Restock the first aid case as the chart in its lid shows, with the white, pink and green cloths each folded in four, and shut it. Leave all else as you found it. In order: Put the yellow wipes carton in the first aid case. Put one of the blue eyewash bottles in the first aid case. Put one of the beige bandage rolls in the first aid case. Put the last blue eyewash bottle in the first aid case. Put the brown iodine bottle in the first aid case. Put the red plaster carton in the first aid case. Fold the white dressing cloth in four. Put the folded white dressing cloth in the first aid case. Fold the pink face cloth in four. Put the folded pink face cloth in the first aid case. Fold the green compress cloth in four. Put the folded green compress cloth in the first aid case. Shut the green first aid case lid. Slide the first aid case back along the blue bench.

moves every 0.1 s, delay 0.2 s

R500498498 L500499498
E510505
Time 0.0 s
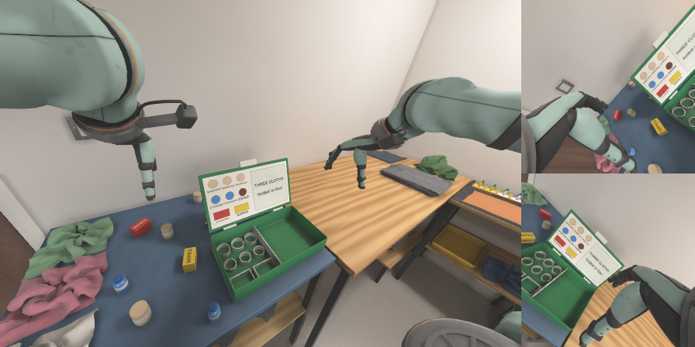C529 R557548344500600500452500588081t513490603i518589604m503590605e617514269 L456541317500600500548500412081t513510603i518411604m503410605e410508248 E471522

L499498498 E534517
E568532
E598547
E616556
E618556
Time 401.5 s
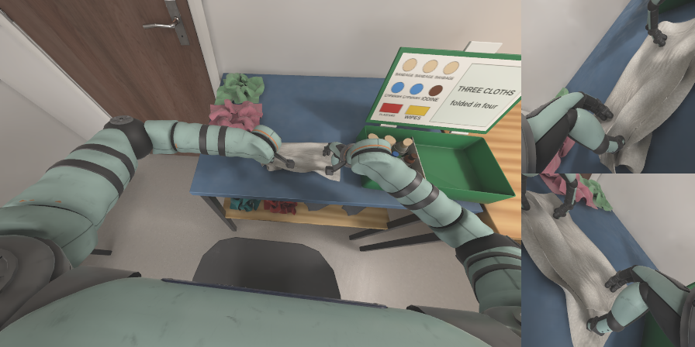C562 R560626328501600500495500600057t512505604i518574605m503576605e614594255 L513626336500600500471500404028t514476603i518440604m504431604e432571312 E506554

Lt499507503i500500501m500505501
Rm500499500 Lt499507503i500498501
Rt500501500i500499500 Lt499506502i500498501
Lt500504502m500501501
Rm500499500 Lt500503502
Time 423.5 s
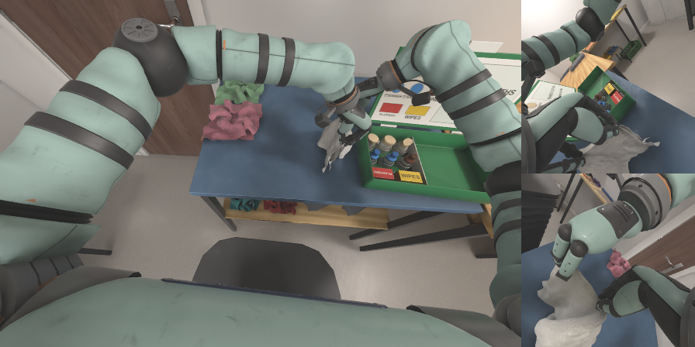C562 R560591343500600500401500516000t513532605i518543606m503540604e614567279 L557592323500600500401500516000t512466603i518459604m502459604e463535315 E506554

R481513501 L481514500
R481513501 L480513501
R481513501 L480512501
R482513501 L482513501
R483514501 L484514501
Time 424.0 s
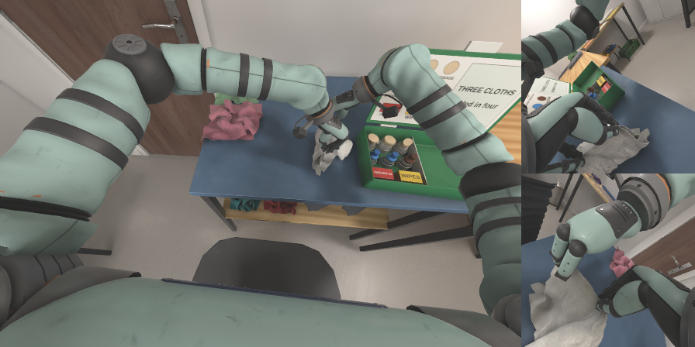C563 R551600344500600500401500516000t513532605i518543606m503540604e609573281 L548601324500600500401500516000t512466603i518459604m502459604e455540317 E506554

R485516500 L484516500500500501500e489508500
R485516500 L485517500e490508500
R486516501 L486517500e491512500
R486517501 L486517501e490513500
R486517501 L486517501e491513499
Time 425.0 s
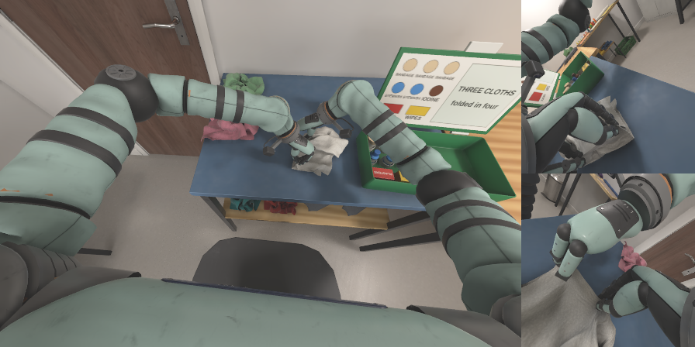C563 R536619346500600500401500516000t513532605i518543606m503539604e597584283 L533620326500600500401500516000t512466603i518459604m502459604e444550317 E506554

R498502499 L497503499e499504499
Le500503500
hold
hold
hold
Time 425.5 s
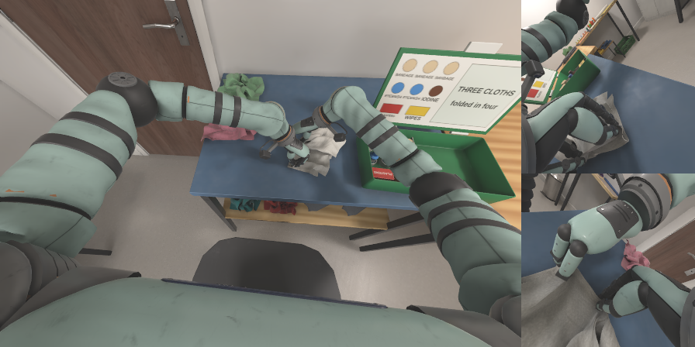C562 R534623346500600500401500516000t513532605i518543606m503539604e595585283 L531623326500600500401500516000t512466603i518459604m502459604e442552317 E506554

hold
Rt503528486i498481490m501494496 Lt504477488i498514493m502507496
Rt501513494i499494496m501504499 Lt502491496i499502498m502498499
Rt500496499i500510500m500512500 Lt501507501i500489501m501488501
Rt499488500i500514500m500514501 Lt500513501i500484501m501486501
Rt499485500i500514499m501516501 Lt501516502i500484501m501484501
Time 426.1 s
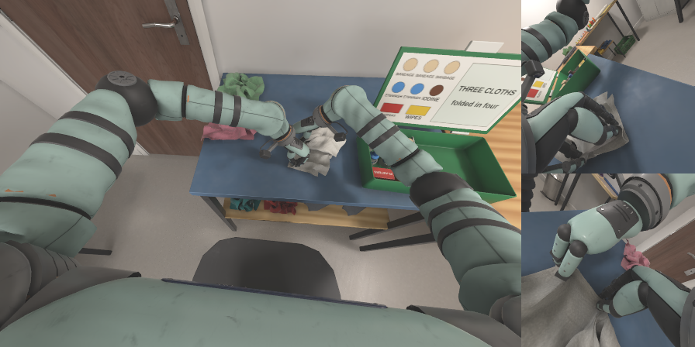C563 R534622346500600500401500516000t513533604i518545606m503542604e595585283 L531623326499600500401499516000t512465603i518457604m502458604e442552317 E506554

Rt499490501i500509500m501509501 Lt500511500i500491500m501491500
Ri500503500 Lt500504500i500497500m501496500
Li500501500
Ri500499500
L500498498
R500496499 L500496498
R500494499 L499494499
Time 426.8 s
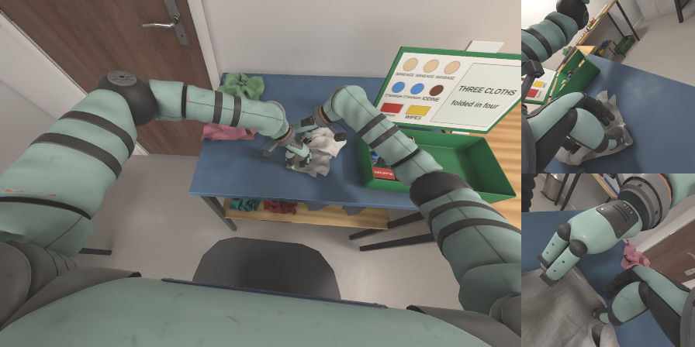C563 R534622346500600500401500516025t512520605i518558605m504558605e595585283 L531623326499600500401499516025t513479604i518442605m504442605e442552317 E506554

R499491499 L499491499
R499488498 L499488499
R500484498 L500484499
R501480499 L502480499
R502483499 L502483498
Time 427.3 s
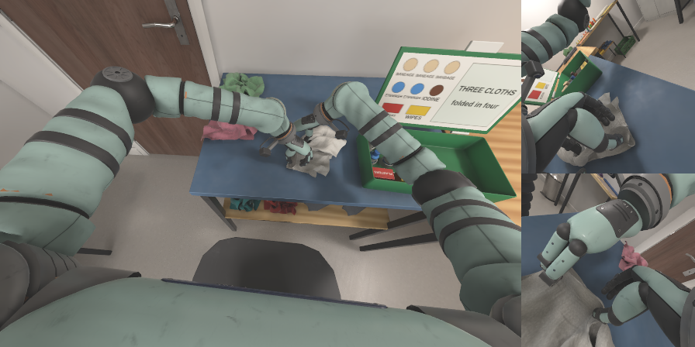C563 R534619346500600500401500516025t512520605i518558605m504558605e596584284 L531620326499600500401499516024t513479604i518443605m504442605e442550317 E506554

hold
R500497499 L500497499
hold
hold
R505495498500502500500 L500498499
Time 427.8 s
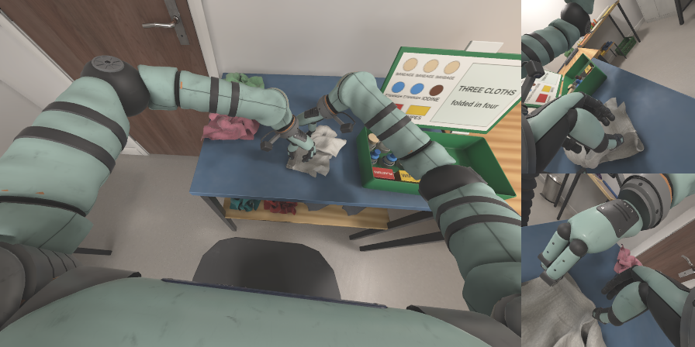C563 R535613346500600500401500516025t512520605i518558605m504558605e598581285 L532614326499600500401499516024t513479604i518443605m504442605e442546318 E506554

R511491497500505500500i500501500m500501500e507499495 L501497499500501499500
R518487496500508500500e512498492 L504496498
R523485496500509500500t500499500i500502500m500502500 L505496498500502500500
R526485495500510500500i500501500 L506496499
R527484494500511500500t500498500i500502500 L506496499500502500500
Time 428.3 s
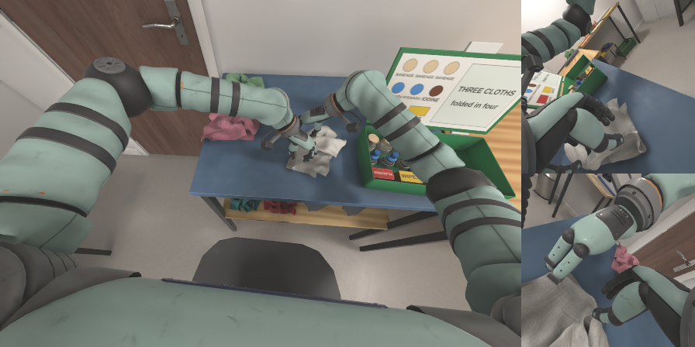C562 R540611345500600500403500523026t512520605i518558605m504558605e602580282 L533614326500600500401500517024t513479604i518443605m504442605e442547318 E506554

R527485494499511499500i500501500m500501500 L507496498
R525486494499512499500i500501500 L507497498500502499500
R524488494500513500500 L508498498
R524489494500513500500 L508499498
R524490492500513500500 L508499499501500500500
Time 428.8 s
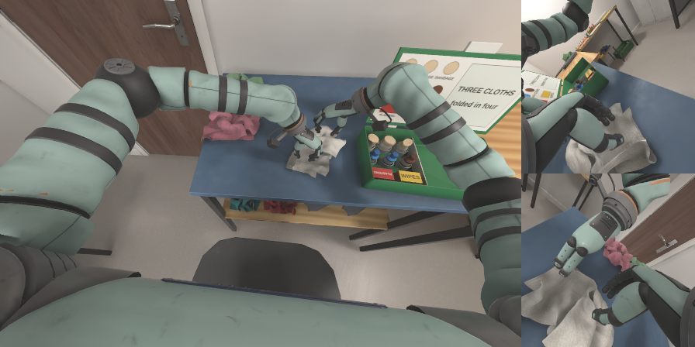C562 R554603343501600500409501543029t512519605i518560605m504560605e613576275 L536612326500600500402500520024t513479604i518443605m504442605e446548318 E506554

R523491491500514500500 L509500498
R521491490500515500500 L510501497
R521491489500515500500 L511502498
R520493488500514500500e513494481 L511502498
R519494487500514500500e511495481 L511503497
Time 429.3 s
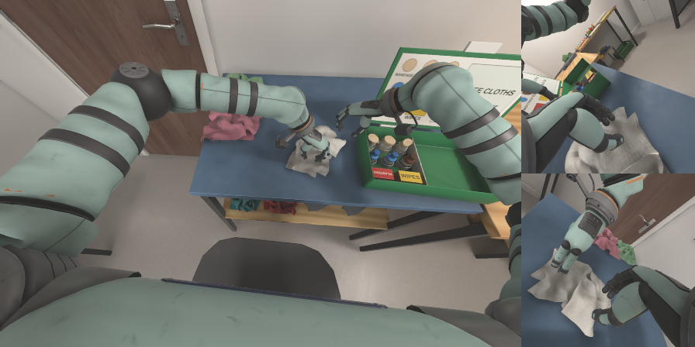C562 R568598339500600500424500565030t512519605i518560605m504560605e623571264 L542613325500600500402500521024t513479604i518443605m504442605e451549317 E506554

R516495488499512500500 L510503498
R513496490499510499500 L508502498
R509497493500507499500 L505501498
R505497495500505500500 L503500499
R502498497 L501500499
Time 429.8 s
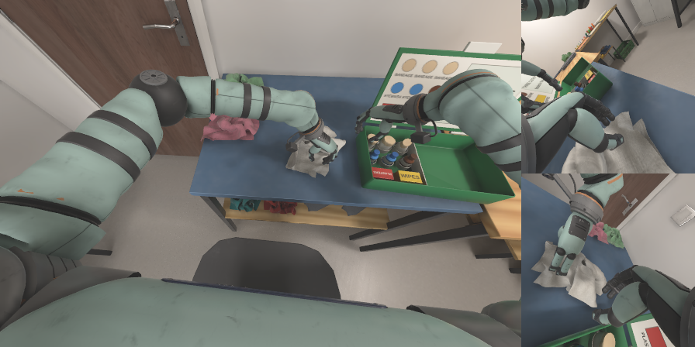C562 R578596333500600500442500582030t512519605i518560605m504560605e629567254 L548616325500600500402500521024t513479604i518443605m504442605e457552317 E506554

L500499499
hold
hold
L500502498e505500500
L502506497
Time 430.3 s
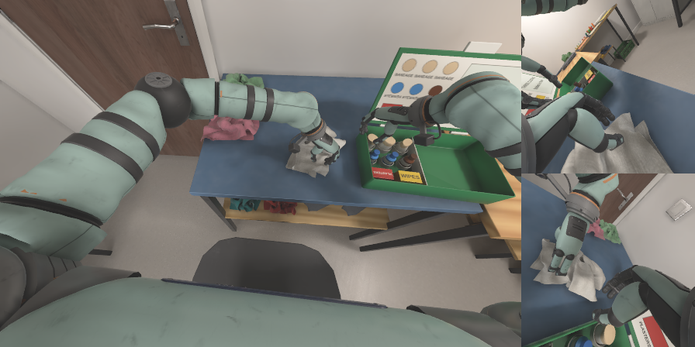C562 R579596332500600500446500584030t512519605i518560605m504560605e631566252 L549616325500600500402500521024t513479604i518443605m504442605e458552316 E506554

L503510497500500501500
L502512497
L501512497
L500511498
L499509499
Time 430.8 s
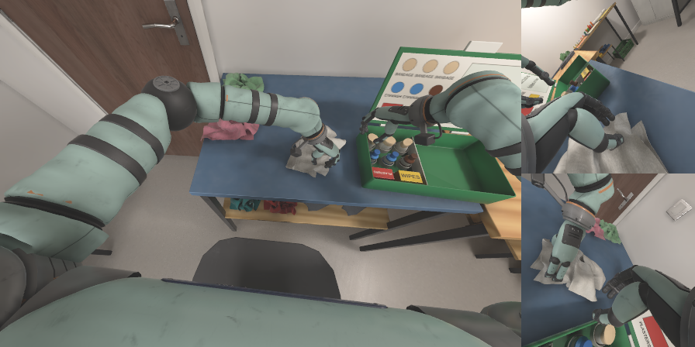C562 R579596332500600500446500584030t512519605i518560605m504560605e631566252 L551621324499600500402499521024t513479604i518443605m504442605e461554315 E506554

L500505499
hold
L499499499
hold
hold
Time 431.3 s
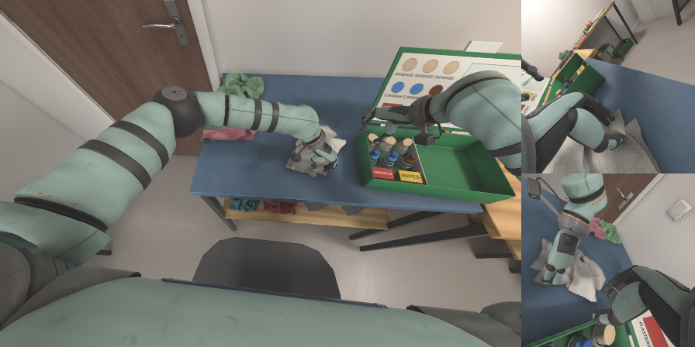C562 R579596332500600500446500584030t512519605i518560605m504560605e631566252 L551625324499600500402499521024t513479604i518443605m504442605e462557314 E506554

hold
hold
L499500499
hold
L498500499
hold
hold
L499501499
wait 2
Lt500498500i500503500m500502500
Lt500496500i500505500m500505500
L499500499
Lt500496500i500505500m500505500
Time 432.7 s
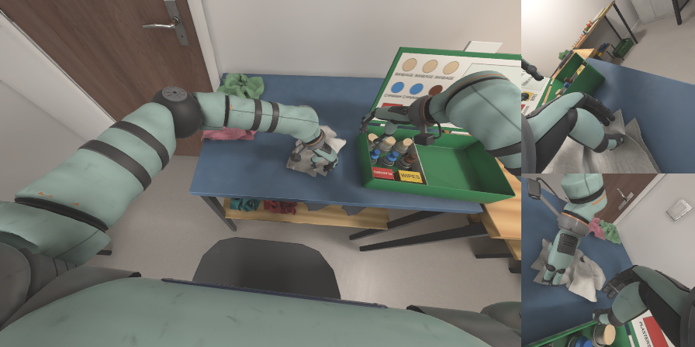C562 R580596332500600500446500584030t512519605i518560605m504560605e631566252 L551625324499600500402499521023t513479604i518444605m504443605e462558315 E506554

Lt500496500i500505500m500505500
Lt500496500i500505500m500505500
Lt500496500i500505500m500505500
L499501499t500496500i500506500m500505500
Lt500496500i500506500m500505500
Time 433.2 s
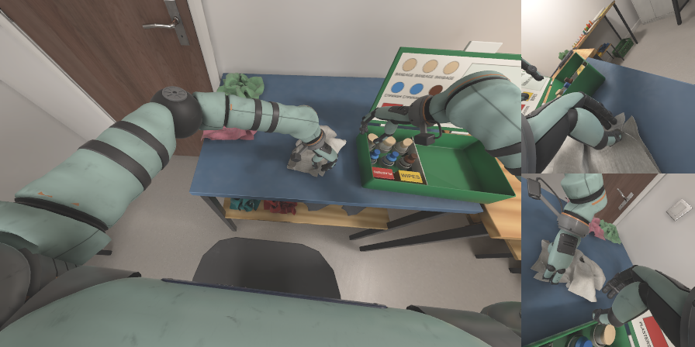C562 R579596332500600500446500584030t512519605i518560605m504560605e631566252 L551625324499600500402499521010t513474604i518451605m504450605e462558315 E506554

Lt500495500i500506499m500505500
Lt500495500i500506498m500505500
Lt500495500i500505498m500505500
L498500499t500499500m500506500
Lt501492498i499504499m500503499
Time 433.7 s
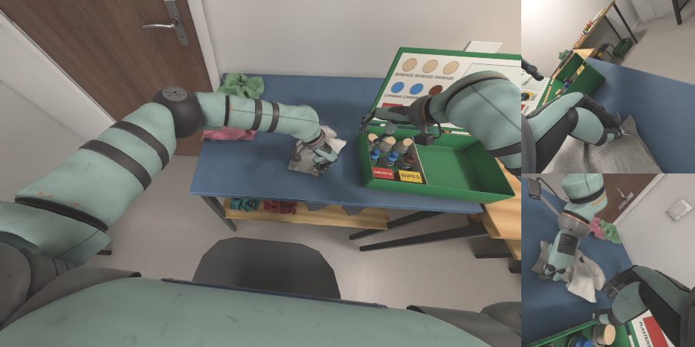C562 R580596332500600500446500584030t512519605i518560605m504560605e631566252 L551625324499600500402499521000t513470605i518458605m504457606e463558315 E506554

L499501499t502481493i498511496m500506496
Lt503471487i497517492m500508494
Lt503469485i497518490m501510494
Lt504470486
Li497518491
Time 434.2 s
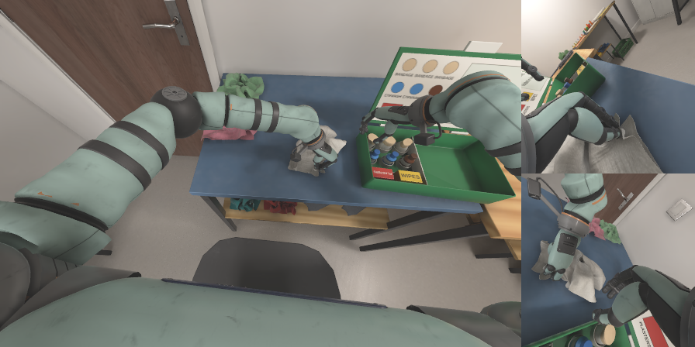C562 R579596332500600500446500584030t512519605i518560605m504560605e631566252 L551625324499600500402499521000t512469605i518459605m502459605e462557315 E506554

hold
Lm502507496
Lt503473487i497519490m502508496
hold
Li497519490m501509495
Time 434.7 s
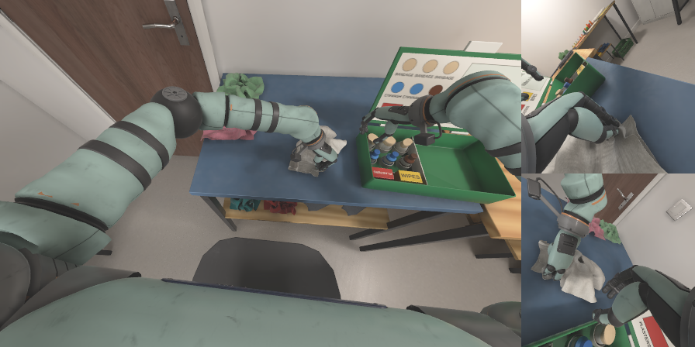C562 R579596332500600500446500584030t512519605i518560605m504560605e631566252 L551625324499600500402499521000t513466604i518459605m503461605e462558314 E506554

hold
hold
hold
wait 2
L498495499
R498499499500501500500t501502500i500499500 L497489499
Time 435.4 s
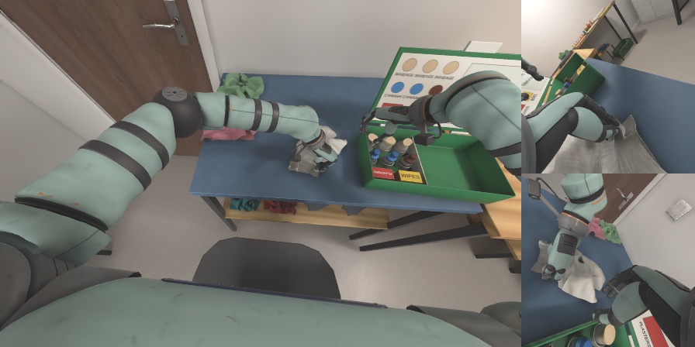C562 R579596332500600500446500584030t512519605i518560605m504560605e631566252 L551625324499600500402499521000t513465604i518458605m502461605e462558315 E506554

R498498498501502500500t501501500m500499500 L495483499
R498498497501502500500m499500500 L493479499500501499500
R497498497500502500500i500499500m500498500 L491477500500500498500
R496499497500503500500i500499500 L489476500500499498500
R496500497500504500500 L486475500500499498500
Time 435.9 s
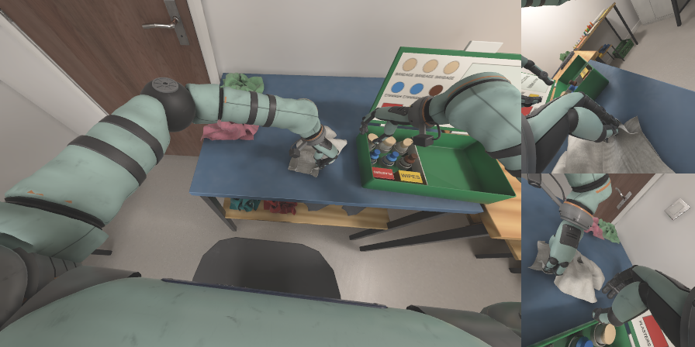C562 R579596331500600500448500585028t513520605i518560605m504560605e631566251 L550619324500600500402500521000t513465604i518458606m502461605e459554316 E506554

R496500497500504500500 L484475500499498497500
R496500497500504500500 L482476499499498497500e477486502
R495500497500504500500 L480479499499498497500e476487501
R495500496500504500500 L479485499499498497500e475493500
R494501496500504500500 L478491500499498496500e474500499
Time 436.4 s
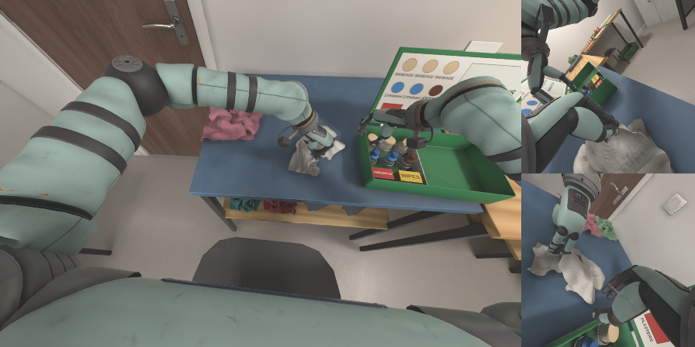C562 R578596330500600500454500589027t513520605i518559605m504558605e631566251 L542607324505600500402505518000t513465604i518458606m502461605e448545318 E506554

R493501497500505500500 L476495500499499495500e472505498
R491501497500506500500 L475497500499499494500
R489503497500506499500 L474499500499499494500
R488503497500506499500 L473499501499499494500
R487503497500506500500 L472499501498499493500
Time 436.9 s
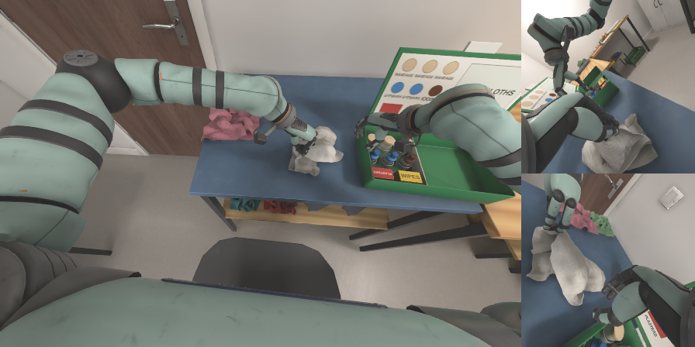C562 R574598329500600500462500593027t513520605i518559605m504558605e630567252 L531602325514599499402514515000t513465604i518458605m502461605e433544317 E506554

R487503496500506500500 L472499500499500493500
R487504496501506500500 L472499500499500494500
R486505497501506500500 L473499501499499494500
R486505496500505500500 L474500501499499493500
R487505496500505500500 L475501501499500493500
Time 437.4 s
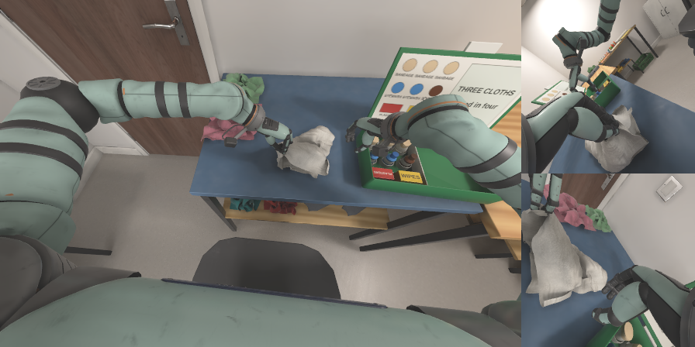C562 R568601328500600500473500596027t513520605i518559605m504558605e628570255 L516602325526597497404526514000t513465604i518458605m503461605e415552311 E506554

R487506495500504500500 L476504501499500493500t503474486
R487507495500504500500 L477508501499500493500e481518483
R487507495500504500500 L478511501499500493500
R487508494500504500500 L479513500499500493500
R487509494500504500500 L478516500499500493500
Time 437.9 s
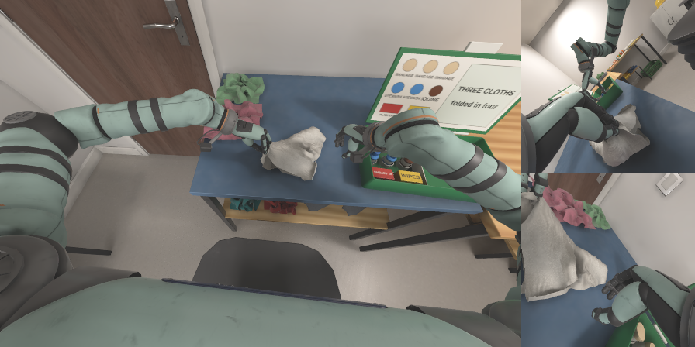C562 R561605326500600500482500598027t513520605i518559605m504558605e625575260 L503604327538592496409539512000t513465604i518458605m503461605e401561302 E506554

R487509494500504500500 L479517500499500493500
R488508495500503500500 L483516501499500494500
R491506496500502500500 L487513500499500496500
R494505496500502500500 L491509500500500497500e499515490
R496503497 L494506500500500498500e501514491
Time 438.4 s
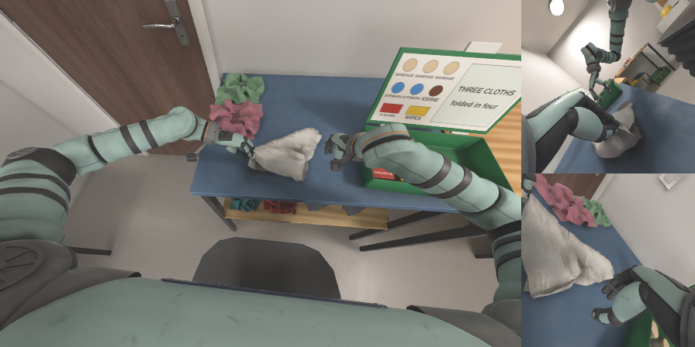C562 R554610323500600500490500599027t513520605i518559605m504558605e620581263 L492613328550586494414550511000t513465604i518459605m503461605e395573292 E506554

R497501498 L497503499
hold
L500499499
hold
hold
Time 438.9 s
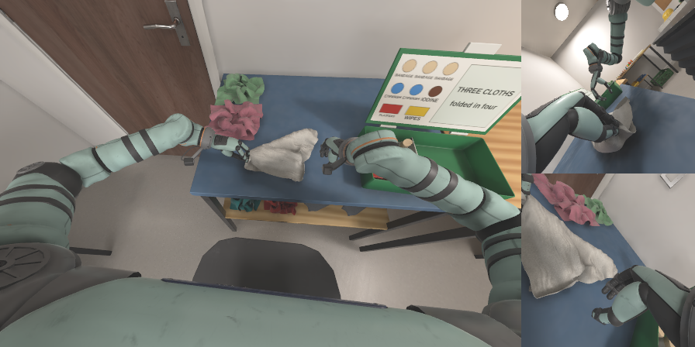C562 R552612323500600500491500600027t513520605i518559605m504558605e618583263 L489617328553585493416553511000t513465604i518459605m503461605e395578288 E506554

hold
hold
L501498499
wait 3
R501497499 L501492499500499502500
R502497498 L503484499500499504500
R503496498500499500500 L506477500501499507500
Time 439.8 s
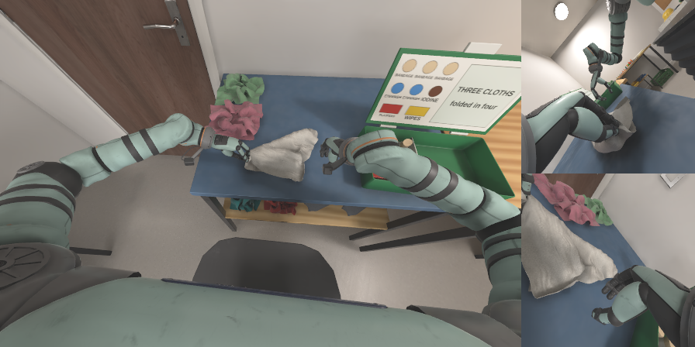C562 R552612323500600500491500600027t513520605i518559605m504558605e618583263 L490617328552585493416553511000t513465604i518459605m503461605e395578288 E506554

R504495499 L508471501501499509500
R504495499500499500500 L510467502501498510500
R504494498500498500500 L511465502501498511500
R505494498501498500500 L511465502501499510500e509461519
R505494498501497501500 L512465503501499509500
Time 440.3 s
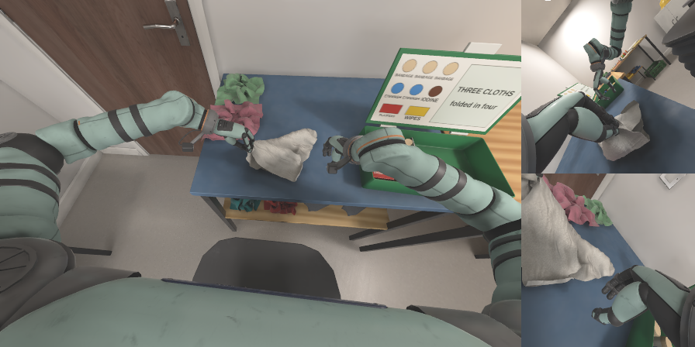C562 R554611322500600500490500599027t513520605i518559605m504558605e620581262 L493603329538592496408539509000t513465604i518458605m503461605e394564295 E506554

R505494498502496501500 L513466504500498508500
R505494498503496500500 L513466504500498507500
R504494497503496500500 L514467505501498507500
R504493497503496501500 L515467506501499507500
R504493498503496501500 L515467506501499507500
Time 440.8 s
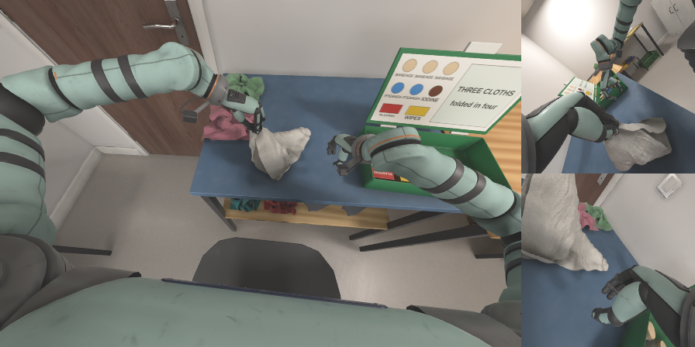C562 R556608322500600504483496598027t513520605i518559605m504558605e623579259 L499585332523597498403523506000t513465604i518458605m503461605e401545304 E506554

R504493498503496501500 L514467505500498507500
R504493497504496501500 L512466506500498506500
R504493497504495500500 L511466506501498505500
R505492497504495501500 L510466505501498505500
R504492497503495502500 L509466505501498504500e520475503
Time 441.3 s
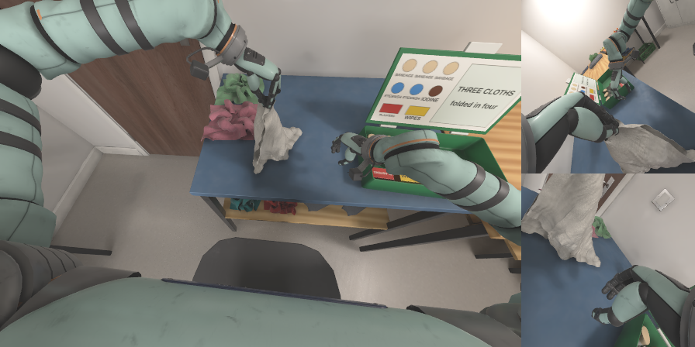C562 R559605321497599510475490596027t513520605i518559605m504558605e626576254 L507567336510599499401510504000t513464604i518458605m503461605e412531310 E506554

R504492497504494501500 L508466505501498503500
R504492497504494501500 L507466504500498503500
R503493497504495501500 L506470503500498503500
R503494498503496501500 L504475503501498502500
R502495498502497501500 L503482502500499502500
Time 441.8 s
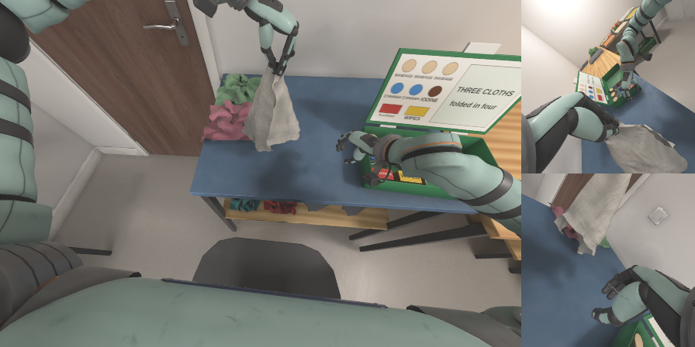C562 R561601320494598516466482592027t513520605i518559605m504558605e630572248 L512549339503600500400503500000t513464604i518458606m503461605e421519311 E506554

R501495498 L501487501500499501500
L500493500
hold
hold
hold
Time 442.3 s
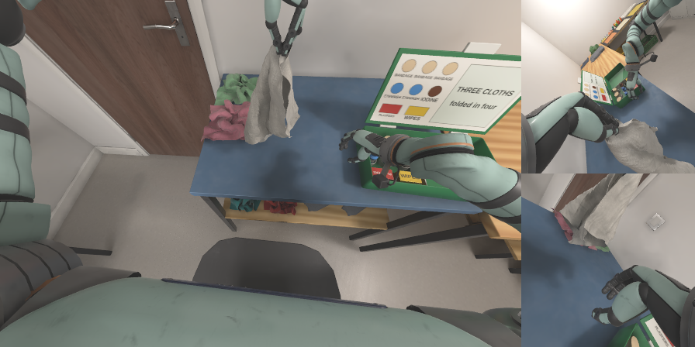C562 R562600320492598519463480590027t513520605i518559605m504558605e632570244 L513542340501600500400501498000t513464604i518458606m503461605e426514310 E506554

hold
L498499499
hold
hold
hold
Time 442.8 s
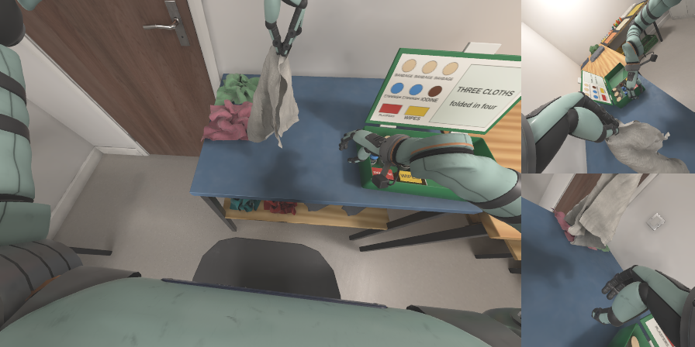C562 R562600320492598519463480591027t513520605i518559605m504558605e632570244 L513542340501600500400501498000t513464604i518458606m503461605e425514310 E506554

hold
hold
hold
hold
hold
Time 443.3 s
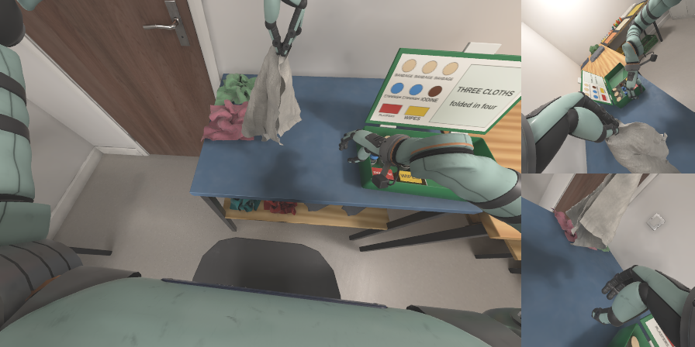C562 R562600320492598519463480591027t513520605i518559605m504558605e632570244 L513542340501600500400501498000t513464604i518458606m503461605e425514310 E506554

hold
hold
hold
hold
hold
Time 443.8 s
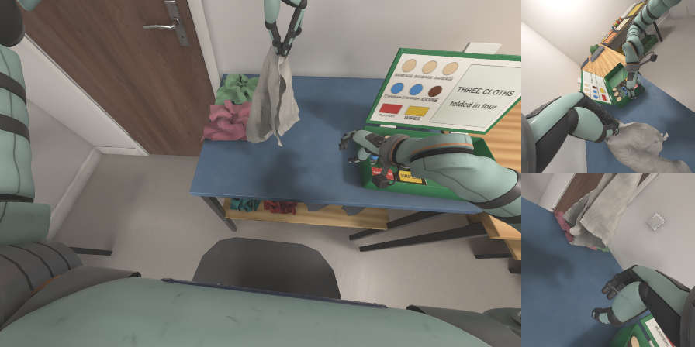C562 R562600320492598519463480591027t513520605i518559605m504558605e632570244 L513542340501600500400501498000t513464604i518458606m503461605e425514310 E506554

hold
hold
hold
hold
hold
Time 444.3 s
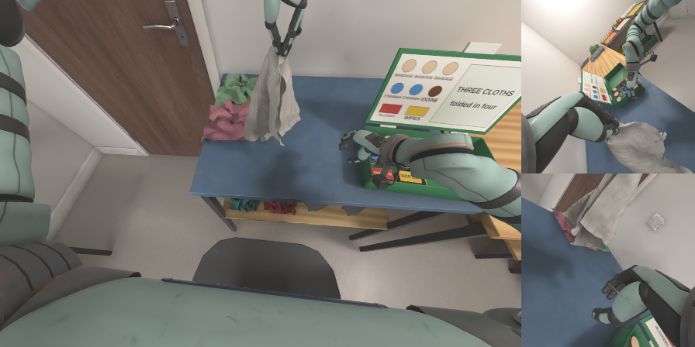C562 R562600320492598519463480591027t513520605i518559605m504558605e632570244 L513542340501600500400501498000t513464604i518458606m503461605e425514310 E506554

hold
hold
hold
hold
hold
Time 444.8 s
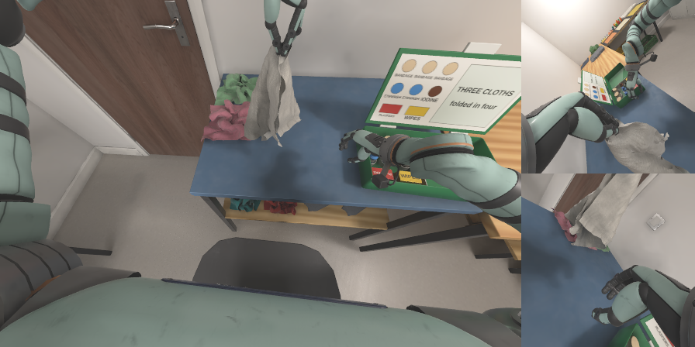C562 R562600320492598519463480591027t513520605i518559605m504558605e632570244 L513542340501600500400501498000t513464604i518458606m503461605e425514310 E506554

hold
hold
hold
hold
hold
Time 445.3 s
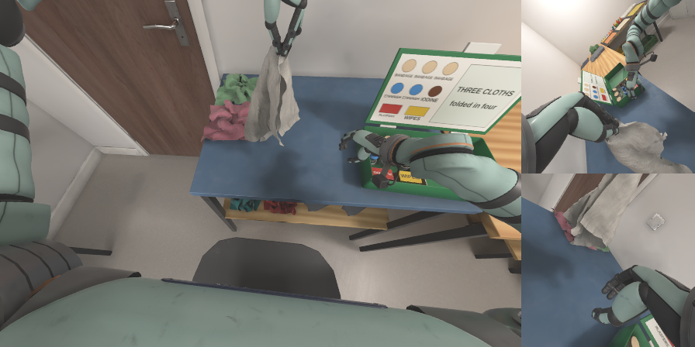C562 R562600320492598519463480591027t513520605i518559605m504558605e632570244 L513542340501600500400501498000t513464604i518458606m503461605e425514310 E506554

hold
hold
hold
hold
hold
